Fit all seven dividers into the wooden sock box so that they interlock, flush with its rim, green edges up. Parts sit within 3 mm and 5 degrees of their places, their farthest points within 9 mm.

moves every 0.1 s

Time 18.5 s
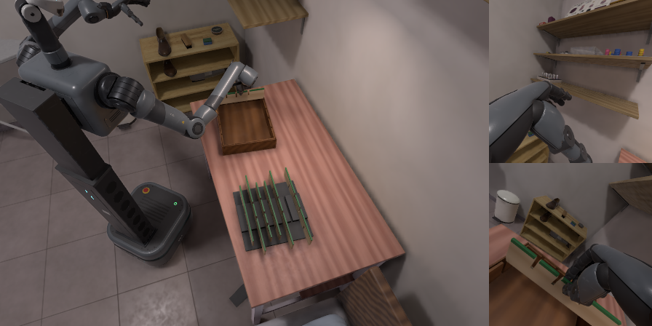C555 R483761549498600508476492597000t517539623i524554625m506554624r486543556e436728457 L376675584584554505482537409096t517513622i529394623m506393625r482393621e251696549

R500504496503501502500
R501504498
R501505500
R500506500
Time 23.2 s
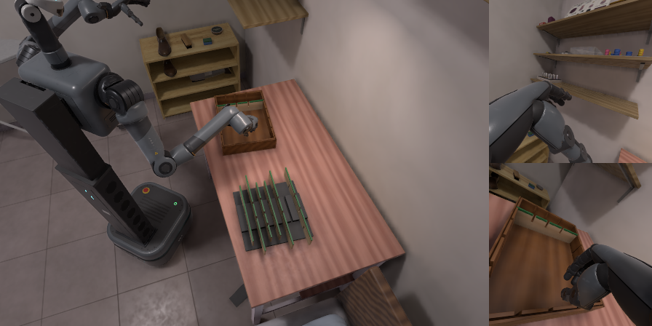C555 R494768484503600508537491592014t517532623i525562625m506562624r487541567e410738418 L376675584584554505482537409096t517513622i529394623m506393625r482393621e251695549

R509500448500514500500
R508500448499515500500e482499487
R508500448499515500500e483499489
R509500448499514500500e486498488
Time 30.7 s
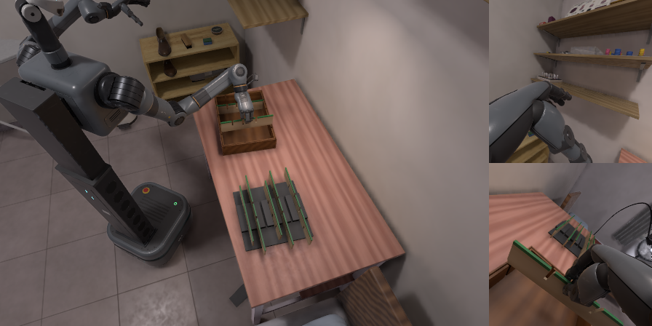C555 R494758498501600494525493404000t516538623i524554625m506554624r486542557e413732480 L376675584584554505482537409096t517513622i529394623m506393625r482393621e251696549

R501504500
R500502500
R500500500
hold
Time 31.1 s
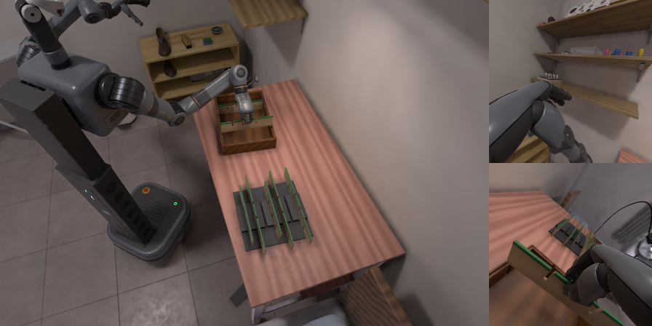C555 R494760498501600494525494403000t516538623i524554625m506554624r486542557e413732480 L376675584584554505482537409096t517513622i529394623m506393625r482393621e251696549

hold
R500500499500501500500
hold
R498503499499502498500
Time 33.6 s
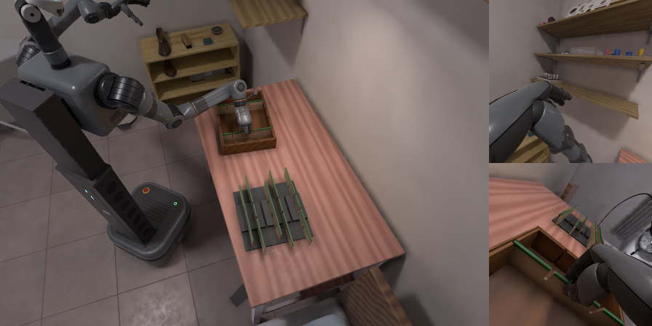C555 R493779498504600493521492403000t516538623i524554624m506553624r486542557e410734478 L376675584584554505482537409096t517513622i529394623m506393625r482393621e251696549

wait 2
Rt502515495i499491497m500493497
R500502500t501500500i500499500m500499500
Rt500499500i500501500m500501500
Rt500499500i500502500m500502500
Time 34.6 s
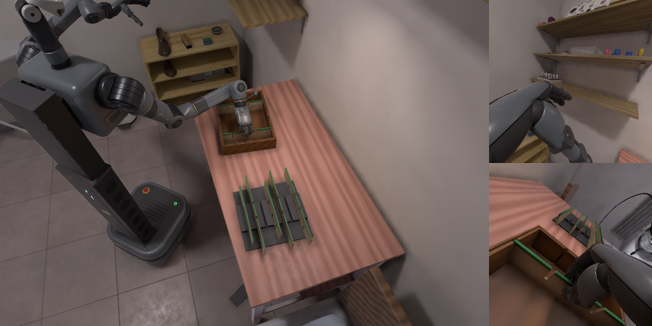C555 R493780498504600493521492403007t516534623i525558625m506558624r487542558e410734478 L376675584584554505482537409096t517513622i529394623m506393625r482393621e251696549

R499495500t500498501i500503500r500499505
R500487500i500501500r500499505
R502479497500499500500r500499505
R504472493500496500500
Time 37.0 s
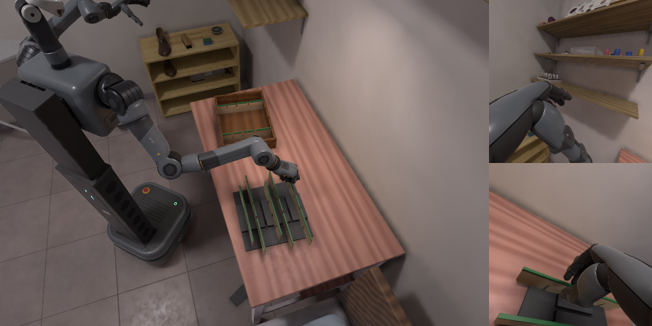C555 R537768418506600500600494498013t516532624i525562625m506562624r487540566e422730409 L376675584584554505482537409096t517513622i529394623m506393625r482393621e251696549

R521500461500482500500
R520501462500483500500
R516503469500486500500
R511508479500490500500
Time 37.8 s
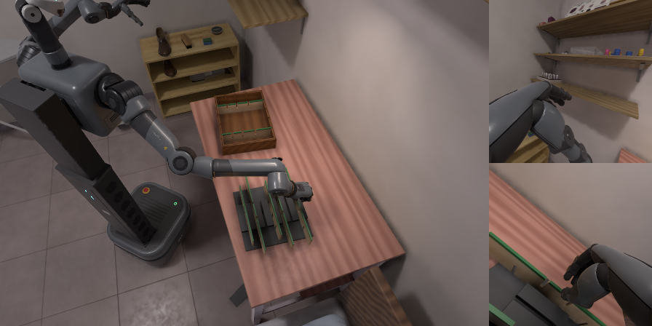C555 R548773399506600501596494529013t516532624i525562625m506562624r487540566e436715405 L376675584584554505482537409096t517513622i529394623m506393625r482393621e251696549

hold
hold
R499506500
R498512501
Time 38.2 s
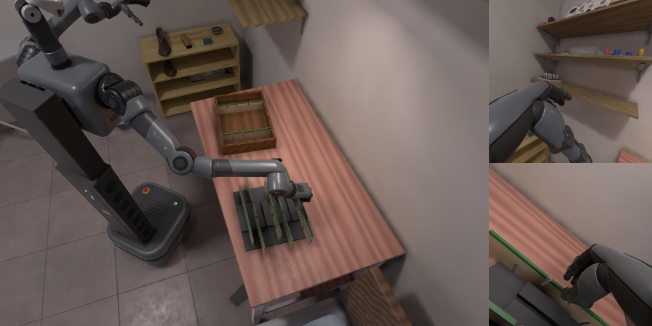C555 R547775399506600501596494529013t516532624i525562625m506562624r487540566e436715405 L376675584584554505482537409096t517513622i529394623m506393625r482393621e251696549

R499514501
R500513500
R500510500
R500507500
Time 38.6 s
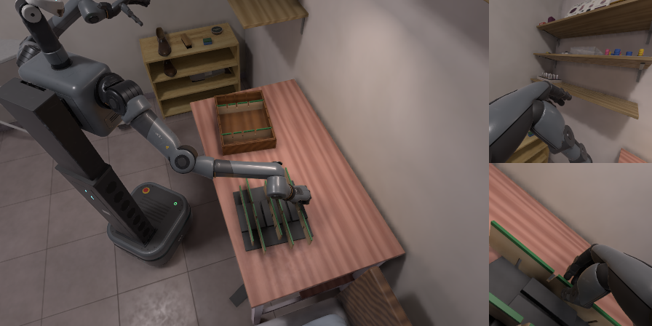C555 R547780399506600501596494529013t516532624i525562625m506562624r487540566e437716407 L376675584584554505482537409096t517513622i529394623m506393625r482393621e251696549

hold
hold
hold
Rt500506500i500495500m500496501
hold
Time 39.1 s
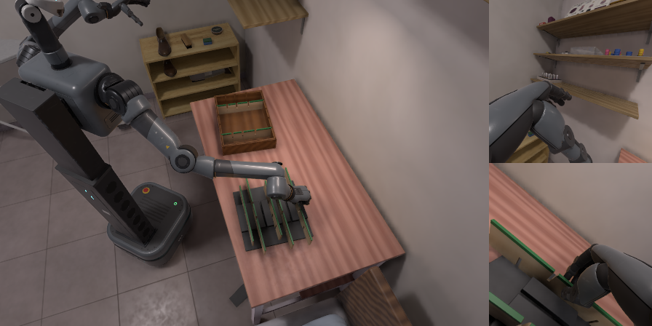C555 R547781399506600501596494529009t516534624i525560625m506560625r487540566e437716407 L376675584584554505482537409096t517513622i529394623m506393625r482393621e251696549

Rt500506500i499495500m500495500
Rt501506500i499494500m500494500
Rt501501500i500499500m500494500
Rt501503499i500498499m500497500
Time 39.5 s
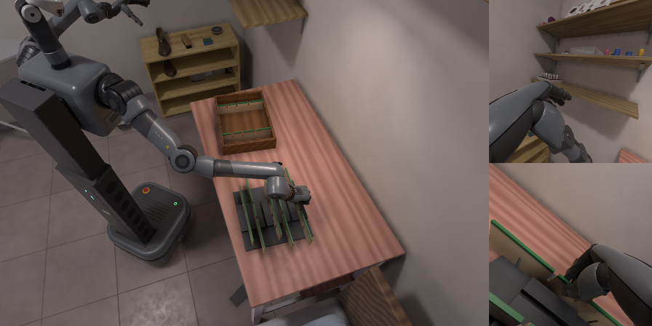C555 R547781399506600501596494529002t517536625i524556625m506555626r487540566e437716407 L376675584584554505482537409096t517513622i529394623m506393625r482393621e251696549

Rt502515495i499493497m500496497r500500499
R500501500t503527489i499488495m500491494r500500497
Rt504534483i499483493m500486491
Rr500500497
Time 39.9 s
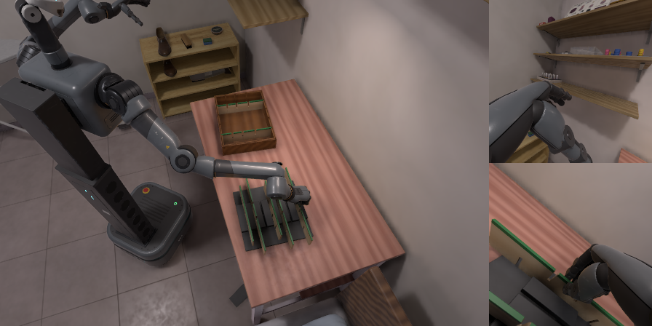C555 R547781399506600501596494529000t516540623i524556625m506555625r487540564e437716407 L376675584584554505482537409096t517513622i529394623m506393625r482393621e251696549

R500495500t505532484i499482492r500500497
R500487500
R500475500r500500497
R500461501
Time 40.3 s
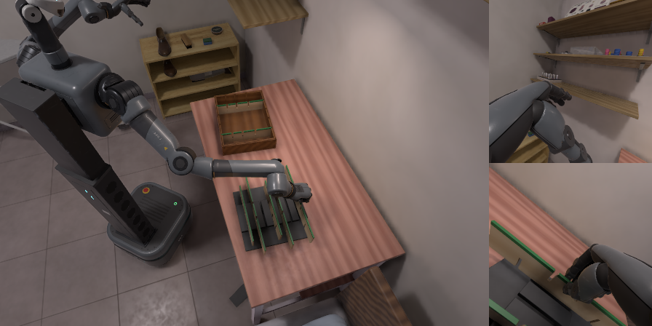C555 R547773399506600501596494529000t516540624i524556625m506555624r487540560e436716405 L376675584584554505482537409096t517513622i529394623m506393625r482393621e251696549

R499455503r500500497
R497457507
R494469517
R490484530r500501499
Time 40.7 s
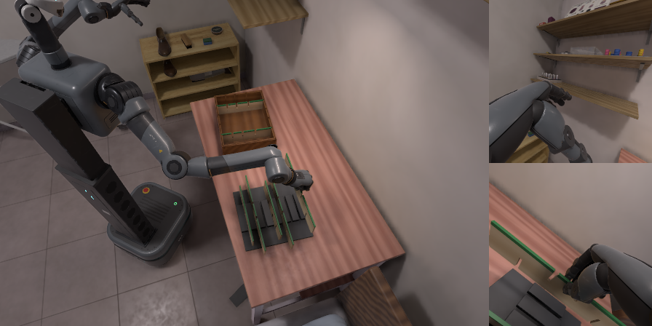C555 R545757405506600501596494528000t516540624i524556625m506555624r487540558e432714400 L376675584584554505482537409096t517513622i529394623m506393625r482393621e251696549

R485495541
R482499547
R481501551r500501499
R481501551
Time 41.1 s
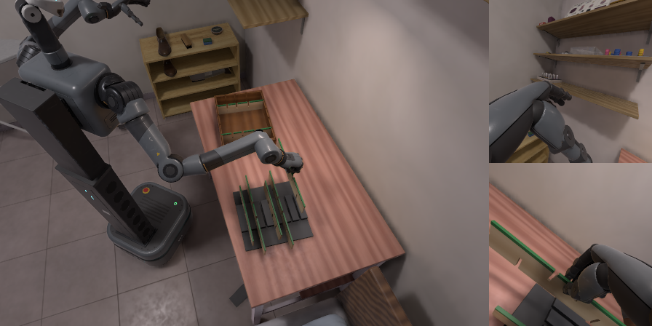C555 R537756426506600501596494528000t516540624i524556625m506555624r487542557e426722401 L376675584584554505482537409096t517513622i529394623m506393625r482393621e251696549

R481501551500501500500
R481501551
R481501551
R481500550
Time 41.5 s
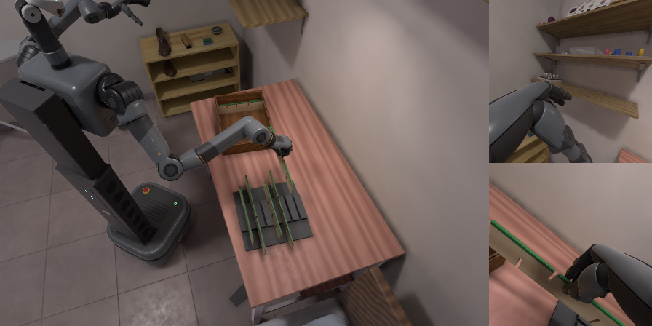C555 R529756448507600501596493527000t516540624i524556625m506555624r487542557e422728407 L376675584584554505482537409096t517513622i529394623m506393625r482393621e251696549

R481500550
R481501550500501501500
R481501550
R482500551
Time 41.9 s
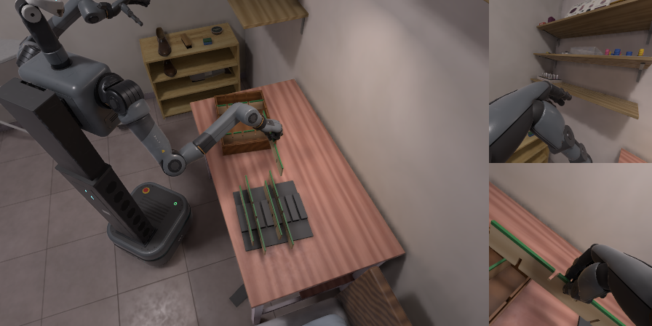C555 R520756471506600501596494526000t516540624i524556625m506555624r487542557e421733415 L376675584584554505482537409096t517513622i529394623m506393625r482393621e251696549

R481501551
R481501550500501500500
R481500550
R481500550e505504525
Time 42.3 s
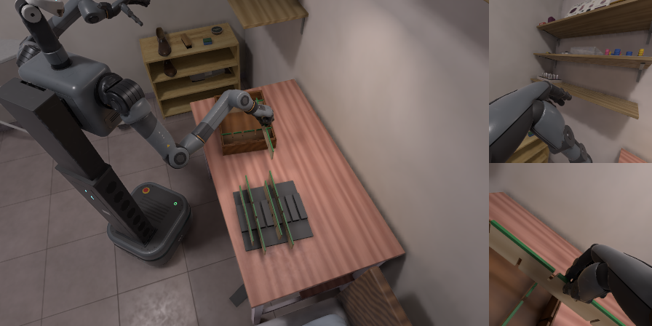C555 R512756493506600501597494525000t516540624i524556625m506555624r487542557e422736426 L376675584584554505482537409096t517513622i529394623m506393625r482393621e251696549

R481501550e505502526
R481501550500501500500e504502529
R482500549
R482500547
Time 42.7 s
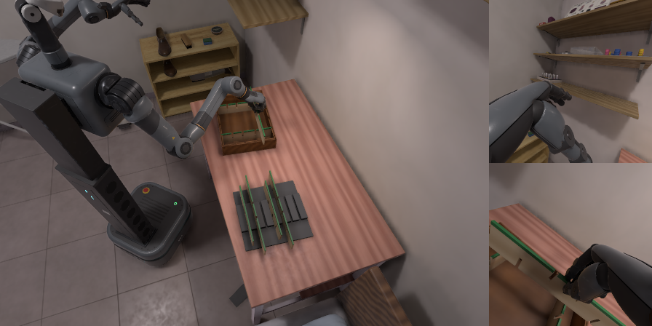C555 R503756515506600501597494524000t516540624i524556625m506555624r487542557e424737439 L376675584584554505482537409096t517513622i529394623m506393625r482393621e251696549

R485502539
R490506527
R495507514
R498506505
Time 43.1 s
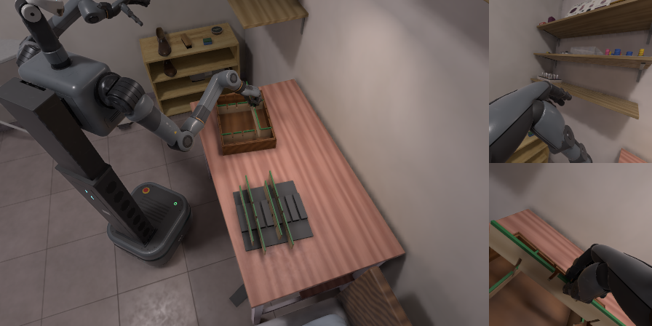C555 R499759526506600501597494524000t516540624i524556625m506555624r487542557e424737447 L376675584584554505482537409096t517513622i529394623m506393625r482393621e251696549

R499504500
hold
hold
hold
R498502499502501499500
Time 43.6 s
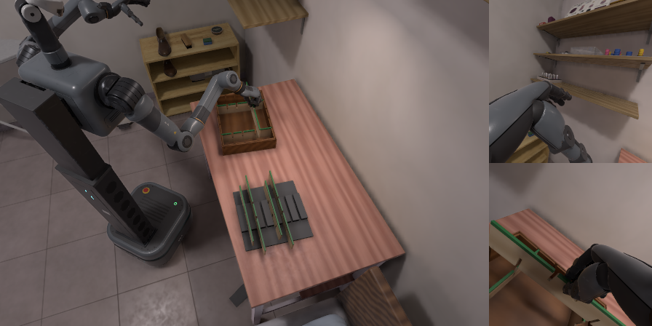C555 R499759526506600501597494524000t516540624i524556625m506555624r487542557e423738447 L376675584584554505482537409096t517513622i529394623m506393625r482393621e251696549

R496504498503502498500
R497505498502501498500
R499505499
R499506500
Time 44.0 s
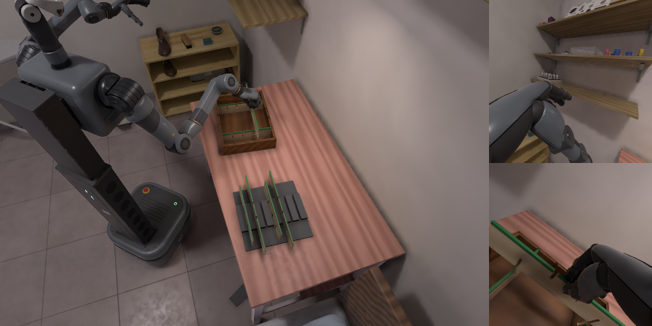C555 R498762525509600504597491523000t516540624i524556625m506555624r487542557e421739445 L376675584584554505482537409096t517513622i529394623m506393625r482393621e251696549

R500507500
R500508500
R500508499
hold
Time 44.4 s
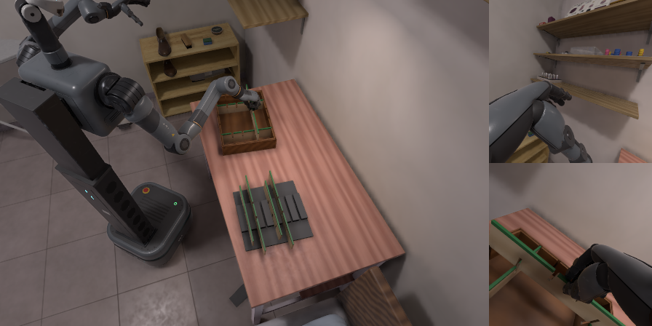C555 R498765525508600504597491523000t516540623i524556625m506555624r487542557e420739445 L376675584584554505482537409096t517513622i529394623m506393625r482393621e251696549

R500502499
Rt506531485m500485491r500501500
hold
R499501501
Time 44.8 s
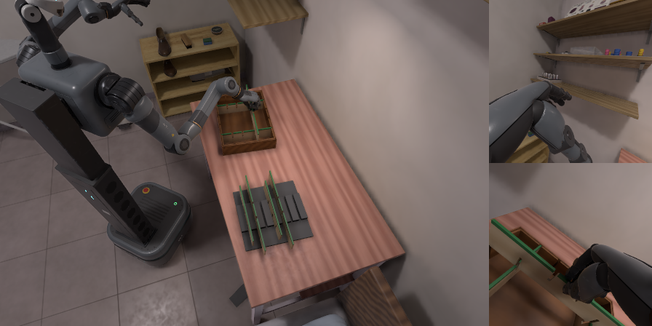C555 R498765525508600504597491522000t516540624i524556625m506555624r486543557e420739445 L376675584584554505482537409096t517513622i529394623m506393625r482393621e251696549

R499505501499500500500
R499511501
R500519499499500500500
R500523499
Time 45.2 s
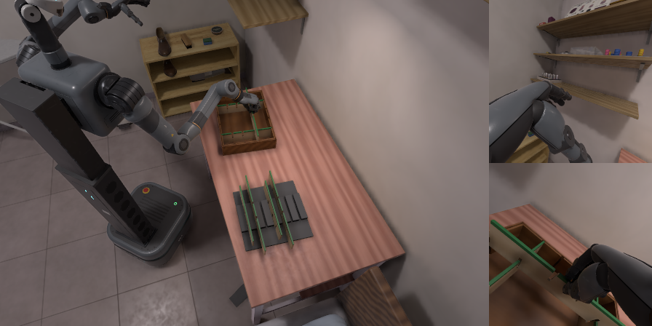C555 R498771525509600503597491523000t516540624i524556625m506555624r486543557e420739445 L376675584584554505482537409096t517513622i529394623m506393625r482393621e251696549

R500524499
R500522499
R500521498
R501518499
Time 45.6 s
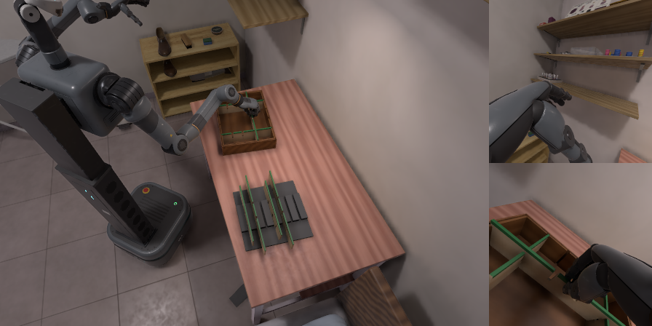C555 R498777525509600503597490523000t516540624i524555625m506555624r486543557e418740444 L376675584584554505482537409096t517513622i529394623m506393625r482393621e251696548

R500513499
R500508499
hold
hold
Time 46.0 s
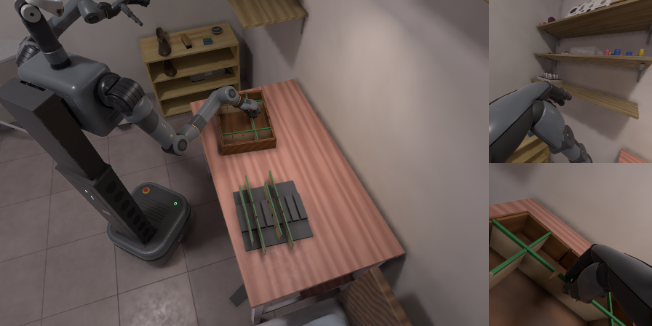C555 R498779526509600503597491523000t516540624i524556625m506555624r486543557e418740444 L376675584584554505482537409096t517513622i529394623m506393625r482393621e251696548

Rt504524490i499487495m500489494
R500503499t501508497i500495498m500496498
Rt500499500i500501500m500501500
Rt500499500i500501500m500501500
Rt500498500i500502500m500502500
Rt500498500i500502500m500502500
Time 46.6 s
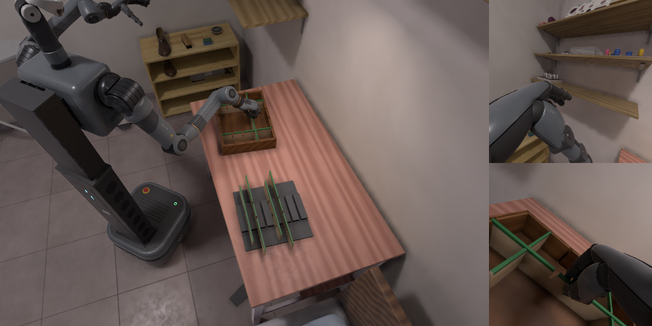C555 R498779525509600503597491523003t516538624i524558625m506557624r486543557e418740444 L376675584584554505482537409096t517513622i529394623m506393625r482393621e251696549

Rt500494500i501505500m500505500r500499501
R500498500m500505500r500499505
R500491500i500502500m500503500r500497507
R501482499r500498507
